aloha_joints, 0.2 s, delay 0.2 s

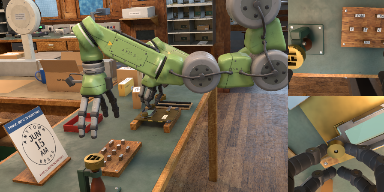R joints 3 -12 47 81 127 131 65, 514 -241 63, 20 -11 -97, 45 89 -1, 19, tips 18 -17 147, 18 18 147, -18 9 144, -18 -7 144. L joints 12 -16 93 42 75 -165 153, 483 285 185, 0 0 -100, 0 -100 0, 126, tips 18 74 147, 18 -74 147, -18 -74 147, -18 74 147. Torso joints 804. Base. Camera 54 1064 535, 33 -89 -30, -94 -33 -7
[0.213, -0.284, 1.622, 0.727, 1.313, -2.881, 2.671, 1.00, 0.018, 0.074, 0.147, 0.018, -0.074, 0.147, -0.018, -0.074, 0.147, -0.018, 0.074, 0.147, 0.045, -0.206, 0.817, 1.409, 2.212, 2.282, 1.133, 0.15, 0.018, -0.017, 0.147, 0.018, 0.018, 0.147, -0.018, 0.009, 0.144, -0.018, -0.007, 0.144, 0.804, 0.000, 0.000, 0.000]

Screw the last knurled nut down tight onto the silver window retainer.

[0.212, -0.284, 1.623, 0.727, 1.313, -2.881, 2.672, 1.00, 0.018, 0.074, 0.147, 0.018, -0.074, 0.147, -0.018, -0.074, 0.147, -0.018, 0.074, 0.147, -0.011, -0.083, 0.761, 1.324, 1.856, 2.565, 1.869, 0.04, 0.019, -0.013, 0.145, 0.017, 0.013, 0.145, -0.018, 0.014, 0.145, -0.018, -0.012, 0.145, 0.804, 0.000, 0.000, 0.000]
